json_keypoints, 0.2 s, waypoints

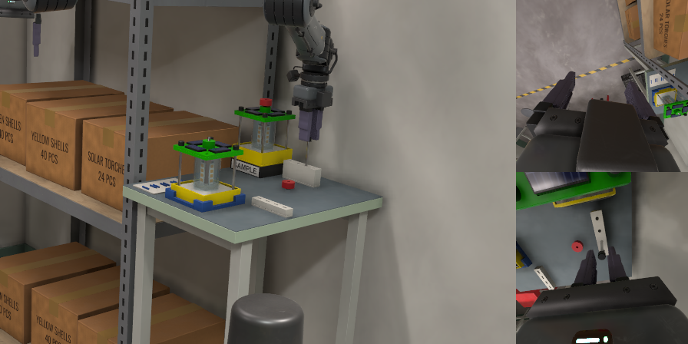R 347 -421 902, 1 0 -100, 51 -86 0, 24. L 392 279 1072, 0 0 -100, 0 -100 0, 94. Base. Camera -1610 219 1339, 94 -25 -25, -24 -97 8
{"right": {"points": [346.0, -420.6, 1022.2, 335.5, -401.7, 902.1, 357.9, -439.6, 902.2]}, "left": {"points": [392.1, 279.0, 1192.4, 392.2, 222.0, 1072.4, 392.1, 336.0, 1072.4]}, "base": [0.0, 0.0, 0.000]}

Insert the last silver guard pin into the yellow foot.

{"right": {"points": [346.0, -420.7, 1022.2, 341.8, -411.9, 902.2, 352.1, -429.1, 902.2]}, "left": {"points": [392.4, 279.2, 1192.4, 392.4, 222.2, 1072.4, 392.4, 336.2, 1072.4]}}
